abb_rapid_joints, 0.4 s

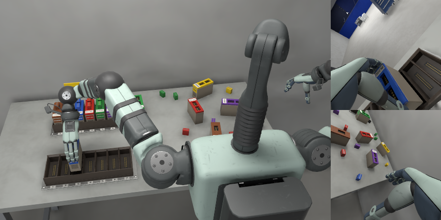R joints 152 81 48 106 68 -16 -89, 453 -380 1072, 0 0 -100, 87 49 0, 81, tips 13 -10 103, 18 89 104, 3 90 105, -11 90 102. L joints 117 23 -14 65 67 -75 91, 384 504 974, -1 0 -100, 100 -1 -1, 81, tips 13 16 101, 18 -93 101, 4 -92 104, -10 -92 102. Torso joints 755. Base. Camera -503 284 1873, 76 -11 -64, -15 -99 0
T_ROB_R: MoveAbsJ [151.6,80.7,47.8,106.1,68.1,-15.8,-89.3], vmax, fine, tool0;
T_ROB_R: g_MoveTo 80.6;
T_ROB_R: Set_thumb [12.5,-10.4,103.3];
T_ROB_R: Set_index [17.7,89.0,104.3];
T_ROB_R: Set_middle [3.3,89.6,105.3];
T_ROB_R: Set_ring [-10.6,89.9,102.2];
T_ROB_L: MoveAbsJ [117.4,22.7,-14.1,65.0,66.7,-75.1,90.5], vmax, fine, tool0;
T_ROB_L: g_MoveTo 80.6;
T_ROB_L: Set_thumb [12.9,15.8,100.9];
T_ROB_L: Set_index [17.8,-93.4,101.3];
T_ROB_L: Set_middle [3.6,-92.4,104.5];
T_ROB_L: Set_ring [-10.3,-92.2,101.6];
Set_torso [755.0];
Set_base [0.0,0.0,0.0];

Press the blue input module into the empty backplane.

T_ROB_L: MoveAbsJ [115.6,23.7,-12.1,64.4,66.5,-73.5,91.7], vmax, fine, tool0;
T_ROB_L: Set_thumb [8.0,-4.5,103.6];
T_ROB_L: Set_index [17.4,-75.1,106.0];
T_ROB_L: Set_middle [4.1,-77.9,106.0];
T_ROB_L: Set_ring [-9.3,-80.1,104.5];
Set_base [0.0,-0.1,0.0];
